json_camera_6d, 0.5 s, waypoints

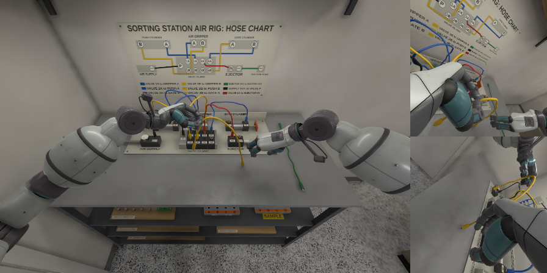R 247 67 699, 5 40 92, -100 -4 7, 44, tips 21 26 153, 34 91 154, 9 91 154. L -9 -54 622, 92 37 10, -14 57 -81, 0, tips 24 -47 134, 28 -65 136, 9 -56 79. Base. Head 0 45. Camera 665, 0 -71 -71
{"right": {"position": [0.247, 0.067, 0.699], "rotation": [-0.067, 0.916, -0.395, -0.997, -0.042, 0.070], "gripper": 0.044, "thumb": [0.021, 0.026, 0.153], "index": [0.034, 0.091, 0.154], "middle": [0.009, 0.091, 0.154]}, "left": {"position": [-0.009, -0.054, 0.622], "rotation": [0.360, -0.734, -0.576, -0.139, 0.568, -0.811], "gripper": 0.000, "thumb": [0.024, -0.047, 0.134], "index": [0.028, -0.065, 0.136], "middle": [0.009, -0.056, 0.079]}, "base": [0.000, 0.000, 0.000], "head": [-0.001, 0.785]}

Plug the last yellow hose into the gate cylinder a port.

{"right": {"position": [0.215, 0.108, 0.686], "rotation": [0.047, 0.959, -0.279, -0.991, 0.080, 0.107], "gripper": 0.045, "thumb": [0.021, 0.026, 0.153], "index": [0.034, 0.091, 0.154], "middle": [0.009, 0.091, 0.154]}, "left": {"position": [-0.009, -0.054, 0.622], "rotation": [0.359, -0.734, -0.576, -0.139, 0.568, -0.811], "gripper": 0.000, "thumb": [0.028, -0.069, 0.119], "index": [0.033, -0.045, 0.120], "middle": [0.009, -0.056, 0.078]}, "base": [0.000, 0.000, 0.000], "head": [0.000, 0.785]}
